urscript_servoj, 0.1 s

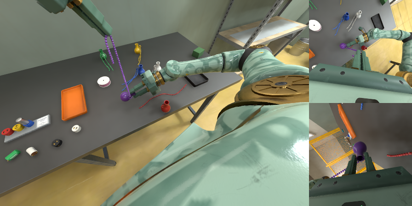R joints 61 71 -75 116 147 -29 -152, 464 -165 84, 29 88 -37, -30 -28 -91, 24. L joints 122 4 -75 80 -96 95 1, 455 -130 364, 1 -50 -87, -79 -53 30, 3. Torso joints 251. Camera 159 -45 472, 43 -35 -83, -63 -78 0
servoj([1.0643, 1.2382, -1.3174, 2.0212, 2.5652, -0.4994, -2.6544]) # right
rq_move(200) # right
servoj([2.1236, 0.0729, -1.3130, 1.3907, -1.6834, 1.6498, 0.0105]) # left
rq_move(247) # left
set_torso([0.251])

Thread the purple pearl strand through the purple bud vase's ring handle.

servoj([1.0612, 1.2387, -1.3143, 2.0218, 2.5694, -0.4990, -2.6594]) # right
rq_move(255) # right
servoj([2.1238, 0.0731, -1.3128, 1.3917, -1.6835, 1.6496, 0.0111]) # left
rq_move(255) # left
